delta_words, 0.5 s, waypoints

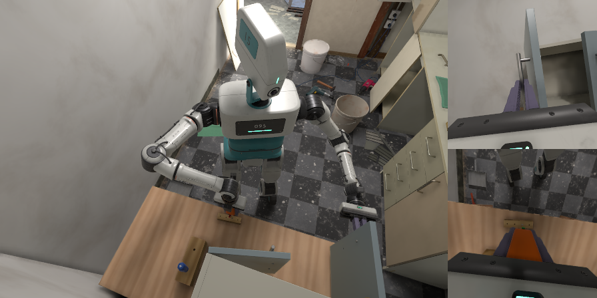R -25 1054 362, 0 100 2, 95 0 -32, 42. L 459 930 180, -24 -25 -94, -97 0 25, 11. Base. Camera 1187, -5 83 56, 100 6 0

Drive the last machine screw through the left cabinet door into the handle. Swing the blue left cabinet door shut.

R left 1 up 18 away 1 tipaway 0 close 10 L up 1 tipnear 1 close 11
